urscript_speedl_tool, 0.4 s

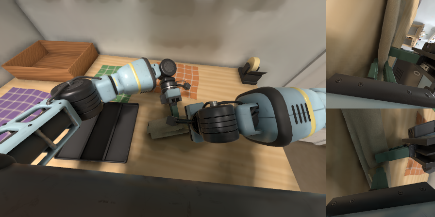R 94 397 216, -10 87 49, -18 -50 85, 0. L 53 409 225, 21 55 -81, 14 -83 -53, 15. Base. Head 5 55. Camera 431, 0 82 57, 100 0 0

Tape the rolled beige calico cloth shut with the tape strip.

speedl(in_tool([0.000, 0.003, -0.001, -0.03, 0.00, 0.00]), a=5) # right
rq_move(254) # right
speedl(in_tool([0.000, 0.000, 0.000, 0.00, 0.00, 0.00]), a=5) # left
rq_move(229) # left
set_base([0.000, 0.000, 0.000])
set_head([0.00, 0.00])
